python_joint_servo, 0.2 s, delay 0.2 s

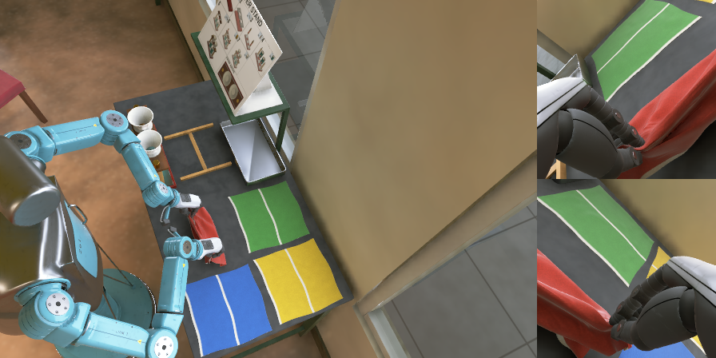R joints 50 31 -64 108 20 -83 64, 497 -119 84, 1 0 -100, 100 -1 1, 0, tips 13 43 124, 21 51 125, 4 54 124. L joints 69 25 -94 103 26 -77 87, 484 64 60, 0 0 -100, -100 0 0, 0, tips 12 -38 123, 22 -47 125, 4 -53 123. Torso joints 357. Base. Camera 347 -605 1500, 28 42 -86, 91 -39 10
right.servo_j([0.866, 0.543, -1.122, 1.881, 0.342, -1.447, 1.125])
right.gripper.move(0.000)
right.move_thumb(0.013, 0.043, 0.124)
right.move_index(0.021, 0.051, 0.125)
right.move_middle(0.004, 0.054, 0.124)
left.servo_j([1.209, 0.441, -1.635, 1.791, 0.460, -1.350, 1.526])
left.gripper.move(0.000)
left.move_thumb(0.012, -0.038, 0.123)
left.move_index(0.022, -0.047, 0.125)
left.move_middle(0.004, -0.053, 0.123)
torso.move(0.357)
base.move(0.000, 0.000, 0.000)

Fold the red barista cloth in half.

right.servo_j([0.865, 0.535, -1.124, 1.855, 0.338, -1.428, 1.119])
right.move_thumb(0.019, 0.074, 0.108)
right.move_index(0.019, 0.031, 0.115)
right.move_middle(0.005, 0.046, 0.120)
left.servo_j([1.197, 0.427, -1.641, 1.753, 0.443, -1.330, 1.522])
left.move_thumb(0.018, -0.061, 0.114)
left.move_index(0.019, -0.030, 0.117)
left.move_middle(0.004, -0.049, 0.121)
